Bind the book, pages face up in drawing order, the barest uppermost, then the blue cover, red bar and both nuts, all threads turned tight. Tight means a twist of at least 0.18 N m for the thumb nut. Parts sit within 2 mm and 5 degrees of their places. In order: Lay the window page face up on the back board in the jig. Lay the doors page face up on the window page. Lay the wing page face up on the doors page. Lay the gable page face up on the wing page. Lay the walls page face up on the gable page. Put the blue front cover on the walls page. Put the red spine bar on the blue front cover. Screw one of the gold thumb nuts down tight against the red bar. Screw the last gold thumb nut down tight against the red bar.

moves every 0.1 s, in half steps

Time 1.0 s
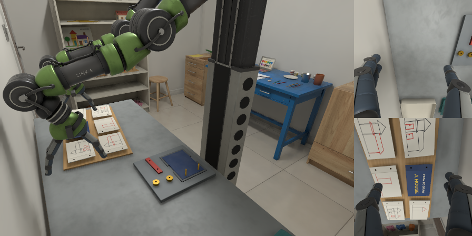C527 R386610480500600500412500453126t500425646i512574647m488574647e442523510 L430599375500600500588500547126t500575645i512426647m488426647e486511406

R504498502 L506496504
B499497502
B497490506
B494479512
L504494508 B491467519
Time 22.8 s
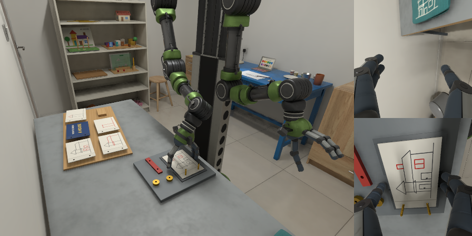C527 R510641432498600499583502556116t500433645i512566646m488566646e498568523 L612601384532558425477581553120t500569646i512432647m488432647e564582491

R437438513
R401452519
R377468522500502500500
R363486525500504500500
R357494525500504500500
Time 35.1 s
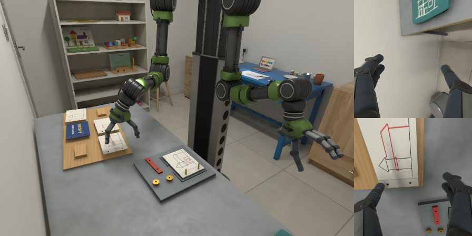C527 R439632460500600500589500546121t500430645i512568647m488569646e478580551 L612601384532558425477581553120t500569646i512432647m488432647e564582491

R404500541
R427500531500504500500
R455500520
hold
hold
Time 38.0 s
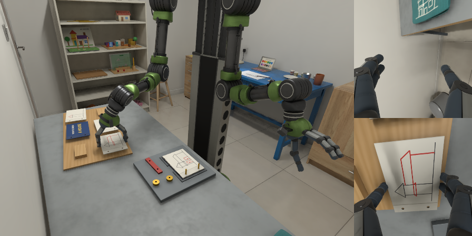C527 R426642465500600500589500545106t500438646i512561647m488561647e476581553 L612601384532558425477581553120t500569646i512432647m488432647e564582491

R504466500
R522446493
R547440484
R581448470500496500500
R608464459500494500500
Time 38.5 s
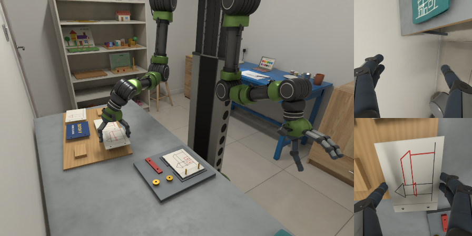C527 R432633463499600500589500545106t500438646i512561647m488561647e477581553 L612601384532558425477581553120t500569646i512432647m488432647e564582491

R626482450500492500500
R632492448500492500500
R634498448500492498500
R632498448500492498500
R632498450500492498500
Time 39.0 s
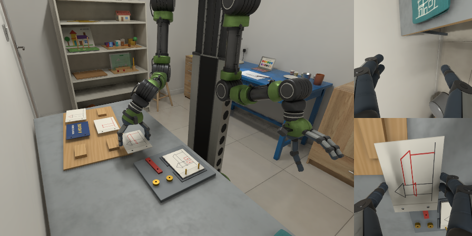C527 R458631452499600500587500550106t500438646i512561647m488561647e481580547 L612601384532558425477581553120t500569646i512432647m488432647e564582491

R632498450500492500500
R634498450500492500500
R634500450500494498500
R632500450500494498500
R632502450500494498500
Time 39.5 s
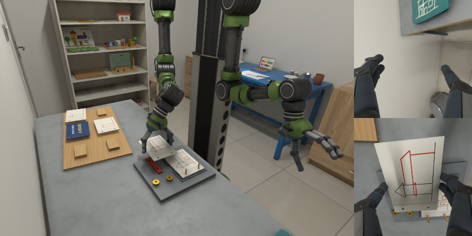C527 R485631442499600501584500554106t500438646i512561647m488561647e487576536 L612601384532558425477581553120t500569646i512432647m488432647e564582491

R626504450
R618506454
R598508463
R575506472
R545504486
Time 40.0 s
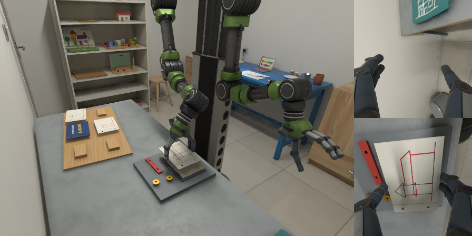C527 R508633433499600501583500556106t500438646i512561647m488561647e497570524 L612601384532558425477581553120t500569646i512432647m488432647e564582491

hold
hold
R500498502
hold
hold
R498504504
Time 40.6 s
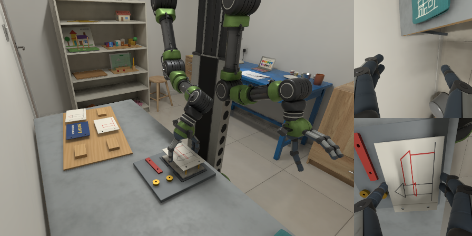C527 R510633432500600501583500556106t500438646i512561647m488561647e498569523 L612601384532558425477581553120t500569646i512432647m488432647e564582491

R498510506
R498514506
R498514504
R498510502
R498506498
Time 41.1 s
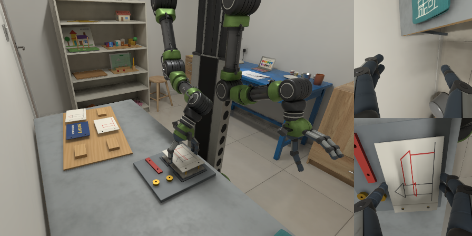C527 R510636432500600501583500556106t500438646i512561647m488561647e498569523 L612601384532558425477581553120t500569646i512432647m488432647e564582491

R500502498
R504500500
R504500504
R504502506
R500502506
